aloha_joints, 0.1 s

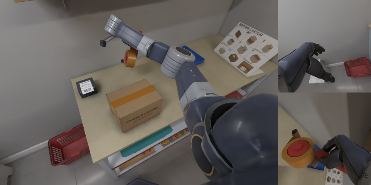R joints 21 83 -72 41 24 -76 25, 731 -354 342, -8 -54 -84, 97 -25 7, 17, tips 14 30 124, 20 63 126, 5 60 125, -12 55 121, -27 56 109. L joints 86 39 -42 105 52 -81 -4, 449 470 318, 29 -10 -95, -93 -25 -26, 91, tips 15 6 125, 21 -100 125, 4 -100 125, -13 -100 122, -28 -99 105. Torso joints 745. Base. Head -30 50. Camera 102 -38 752, 56 -32 -77, -49 -87 0
[1.501, 0.686, -0.733, 1.839, 0.903, -1.409, -0.077, 0.95, 0.015, 0.006, 0.125, 0.021, -0.100, 0.125, 0.004, -0.100, 0.125, -0.013, -0.100, 0.122, -0.028, -0.099, 0.105, 0.363, 1.457, -1.248, 0.708, 0.423, -1.323, 0.443, 0.17, 0.014, 0.030, 0.124, 0.020, 0.063, 0.126, 0.005, 0.060, 0.125, -0.012, 0.055, 0.121, -0.027, 0.056, 0.109, 0.745, 0.000, 0.000, 0.000, -0.518, 0.872]

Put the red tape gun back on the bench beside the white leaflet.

[1.502, 0.685, -0.732, 1.840, 0.904, -1.410, -0.078, 0.95, 0.015, 0.006, 0.125, 0.021, -0.100, 0.125, 0.004, -0.100, 0.126, -0.013, -0.101, 0.122, -0.028, -0.100, 0.105, 0.388, 1.469, -1.238, 0.632, 0.452, -1.313, 0.540, 0.02, 0.016, 0.065, 0.108, 0.020, 0.035, 0.113, 0.005, 0.053, 0.121, -0.011, 0.051, 0.120, -0.027, 0.056, 0.109, 0.745, 0.000, 0.000, 0.000, -0.515, 0.873]
